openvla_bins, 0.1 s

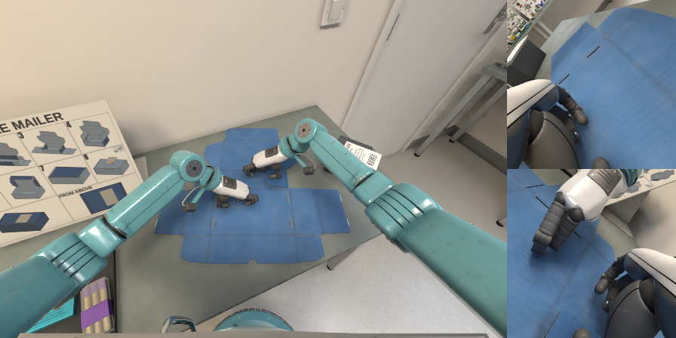R 27 28 694, -10 61 79, -99 -10 -5, 31, tips 15 15 107, 16 78 108, 6 44 74. L -49 114 651, 0 61 79, -99 8 -6, 29, tips 16 -16 107, 16 -78 107, 6 -44 74. Base. Head 0 52. Camera 582, 0 -62 -79

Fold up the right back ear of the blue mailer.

128 128 128 128 128 128 82 129 128 128 128 128 128 128 128 128 128 128 128 128 128 128 89 128 128 128 128 128 128 128 128 128 128 128 128 128 128
